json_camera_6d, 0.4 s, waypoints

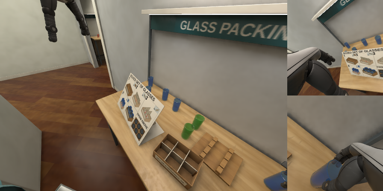R 588 342 414, 0 78 62, 86 -32 40, 51, tips 15 12 125, 21 77 126, 4 78 125. L -214 -184 301, 0 78 62, -28 60 -75, 96, tips 15 12 123, 21 -106 124, 4 -106 125. Base. Camera 618, 0 -78 -63
{"right": {"position": [0.588, 0.342, 0.414], "rotation": [-0.511, -0.536, 0.672, 0.860, -0.320, 0.398], "gripper": 0.051, "thumb": [0.015, 0.012, 0.125], "index": [0.021, 0.077, 0.126], "middle": [0.004, 0.078, 0.125]}, "left": {"position": [-0.214, -0.184, 0.301], "rotation": [0.959, 0.176, -0.222, -0.283, 0.599, -0.749], "gripper": 0.096, "thumb": [0.015, 0.012, 0.123], "index": [0.021, -0.106, 0.124], "middle": [0.004, -0.106, 0.125]}, "base": [0.000, 0.000, 0.000]}

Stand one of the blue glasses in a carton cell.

{"right": {"position": [0.587, 0.319, 0.395], "rotation": [-0.519, -0.533, 0.668, 0.855, -0.324, 0.405], "gripper": 0.033, "thumb": [0.016, 0.027, 0.123], "index": [0.021, 0.067, 0.124], "middle": [0.004, 0.071, 0.124]}, "left": {"position": [-0.215, -0.184, 0.300], "rotation": [0.959, 0.177, -0.221, -0.283, 0.599, -0.749], "gripper": 0.096, "thumb": [0.015, 0.012, 0.123], "index": [0.021, -0.106, 0.124], "middle": [0.004, -0.106, 0.125]}, "base": [0.000, 0.000, 0.000]}
